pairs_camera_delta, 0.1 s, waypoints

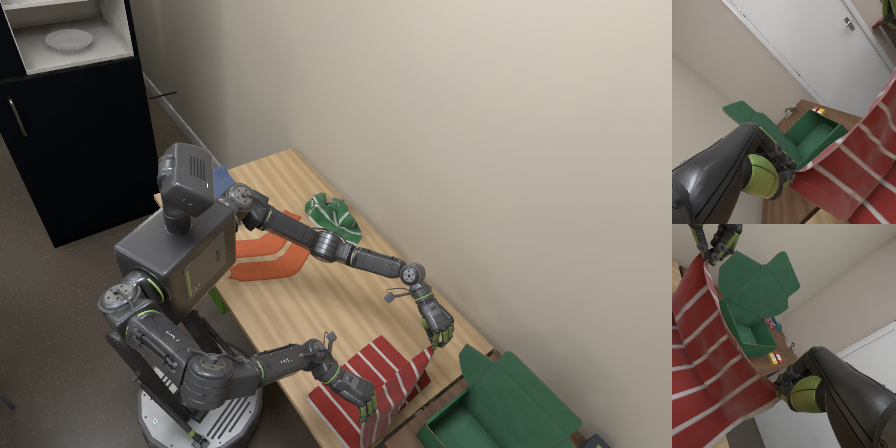R 74 489 1204, 17 89 43, 94 -2 -34, 0, tips 16 48 123, 23 55 127, 4 49 124, -13 47 121, -28 49 110. L 299 360 1367, 18 88 43, -45 -31 84, 0, tips 16 -37 123, 23 -46 124, 4 -45 125, -12 -47 122, -27 -49 110. Base. Camera 2217, 14 -68 -72

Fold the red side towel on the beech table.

R: position x=-14 y=-4 z=+18 rotation rx=+0.5 ry=-2.7 rz=+1.9 thumb thumb_x=+4 thumb_y=+34 thumb_z=-21 index index_x=-5 index_y=-27 index_z=-13 middle middle_x=+1 middle_y=-9 middle_z=-5 ring ring_x=+0 ring_y=+0 ring_z=+0 little little_x=+0 little_y=+0 little_z=+0 | L: position x=-15 y=-6 z=+18 rotation rx=+0.6 ry=-3.2 rz=+1.8 thumb thumb_x=+1 thumb_y=-16 thumb_z=-6 index index_x=-4 index_y=+10 index_z=-4 middle middle_x=+1 middle_y=+4 middle_z=-2 ring ring_x=+0 ring_y=+0 ring_z=+0 little little_x=+0 little_y=+0 little_z=+0 | base forward=+0 left=+0 turn_left=-0.1
